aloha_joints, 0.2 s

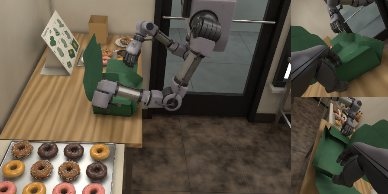R joints -11 4 138 36 -100 -49, 344 -186 981, 9 -1 -100, 44 90 3, 36, tips 15 21 124, 23 72 125, 5 72 125, -13 73 122, -34 73 109. L joints 16 8 90 66 -100 -78, 463 148 919, -1 -33 -94, 3 94 -33, 54, tips 15 -12 124, 24 -81 126, 5 -81 125, -14 -82 122, -35 -82 109. Torso joints 559. Base. Camera 343 1507 1922, -4 -82 -57, -100 1 5
[0.281, 0.146, 1.569, 1.157, -1.753, -1.354, 0.56, 0.015, -0.012, 0.124, 0.024, -0.081, 0.126, 0.005, -0.081, 0.125, -0.014, -0.082, 0.122, -0.035, -0.082, 0.109, -0.187, 0.073, 2.401, 0.636, -1.741, -0.849, 0.37, 0.015, 0.021, 0.124, 0.023, 0.072, 0.125, 0.005, 0.072, 0.125, -0.013, 0.073, 0.122, -0.034, 0.073, 0.109, 0.559, 0.000, 0.000, 0.000]

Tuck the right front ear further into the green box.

[0.280, 0.145, 1.570, 1.149, -1.755, -1.352, 0.54, 0.015, -0.012, 0.124, 0.023, -0.081, 0.126, 0.005, -0.078, 0.125, -0.014, -0.083, 0.122, -0.035, -0.083, 0.109, -0.191, 0.071, 2.399, 0.635, -1.737, -0.861, 0.38, 0.015, 0.022, 0.124, 0.022, 0.072, 0.125, 0.005, 0.072, 0.125, -0.013, 0.072, 0.122, -0.034, 0.073, 0.109, 0.559, 0.000, 0.000, 0.000]
